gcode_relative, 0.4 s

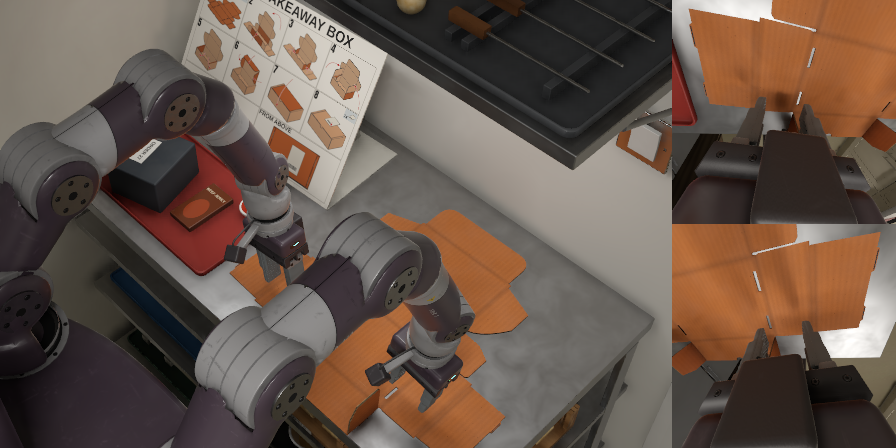R 467 -140 57, 0 16 -99, -1 -99 -16, 50. L 470 139 56, 0 -16 -99, -1 -99 16, 50. Base. Camera -163 -623 1311, 46 47 -75, 71 -70 0

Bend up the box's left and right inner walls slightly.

T1 G91 G1 X21.8 Y-74.0 Z-12.2 A-3.3 B0.0 C0.1 S50.0
T2 G91 G1 X23.0 Y73.9 Z-12.2 A3.2 B-0.2 C-0.1 S49.9
